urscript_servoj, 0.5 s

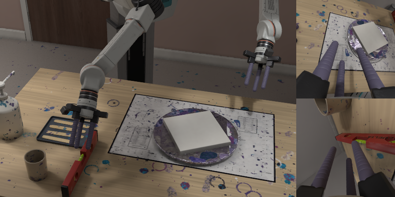R joints 101 -4 -62 79 -69 32 -7, 737 -693 106, 55 -52 -66, -75 3 -66, 49. L joints 96 31 74 75 105 35 0, 825 18 158, 46 -61 -64, -50 -78 38, 58. Torso joints 704. Camera 1768 -1075 1063, -69 44 -58, 53 85 2
servoj([1.7585, -0.0735, -1.0881, 1.3812, -1.2125, 0.5576, -0.1208]) # right
rq_move(147) # right
servoj([1.6714, 0.5377, 1.2983, 1.3061, 1.8336, 0.6146, 0.0019]) # left
rq_move(128) # left
set_torso([0.704])

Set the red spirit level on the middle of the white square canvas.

servoj([1.7388, -0.0596, -1.0857, 1.3618, -1.1964, 0.5325, -0.1029]) # right
